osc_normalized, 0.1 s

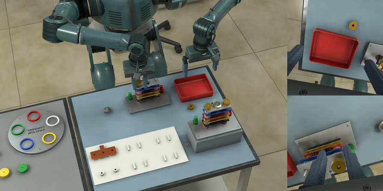R 460 -52 132, 0 0 -100, -9 -100 0, 30. L 478 184 162, -1 0 -100, 0 -100 0, 108. Base. Camera 1688 -331 1454, -66 16 -74, 27 96 -3

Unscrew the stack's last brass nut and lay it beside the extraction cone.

[-0.042, 0.002, 0.002, 0.000, 0.000, 0.000, 0.45, 0.000, 0.000, 0.000, 0.000, 0.000, 0.000, -0.97, 0.000, 0.000, 0.000]
